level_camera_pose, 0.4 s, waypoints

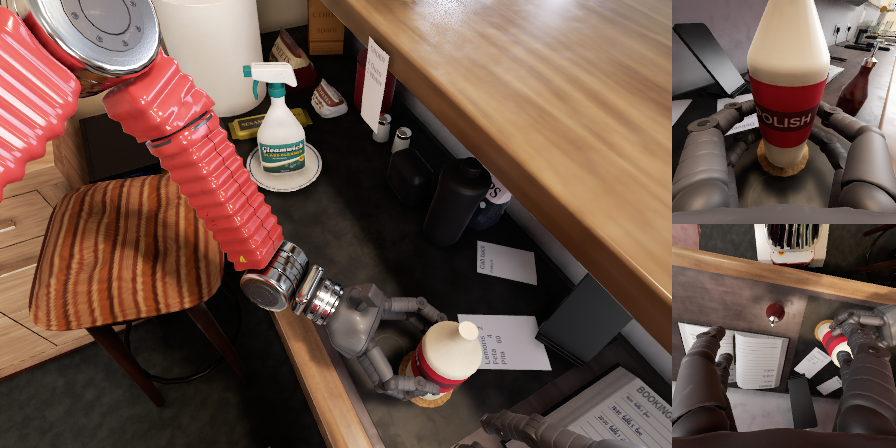R 178 349 -19, -1 100 0, -61 0 79, 126, tips 18 -74 147, 18 74 147, -18 74 147, -18 -74 147. L 150 510 149, 89 24 -39, -40 0 -92, 57, tips 19 38 146, 18 -34 146, -18 -32 146, -18 36 146. Camera 584, 4 81 59, 100 -4 0
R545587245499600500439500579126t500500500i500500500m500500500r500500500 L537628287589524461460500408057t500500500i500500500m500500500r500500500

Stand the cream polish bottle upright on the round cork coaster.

L537628287589524461460500408067t500507500i500493501m500492501r500507500
